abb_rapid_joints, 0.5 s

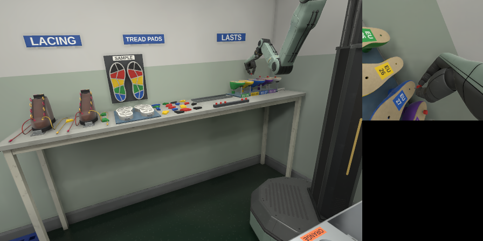R joints 70 29 95 11 -80 -45, 350 -627 991, -14 -35 -93, 87 -48 5, 0, tips 20 42 149, 22 69 151, 8 53 82, -13 49 73. Torso joints 671. Base. Camera 292 1084 1111, 38 -87 -31, -92 -38 -7
MoveAbsJ [69.6,28.9,94.6,10.9,-80.0,-45.3], vmax, fine, tool0;
g_MoveTo 0.0;
Set_thumb [19.9,42.0,148.8];
Set_index [21.7,68.6,150.8];
Set_middle [8.0,52.9,82.5];
Set_ring [-13.2,49.4,73.0];
Set_torso [671.2];
Set_base [0.0,0.0,0.0];

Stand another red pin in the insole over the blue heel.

MoveAbsJ [69.9,28.7,91.5,11.5,-77.0,-46.4], vmax, fine, tool0;
Set_thumb [21.2,47.8,147.2];
Set_index [22.4,63.2,149.7];
Set_middle [8.0,52.9,82.2];
Set_ring [-13.2,49.4,72.8];
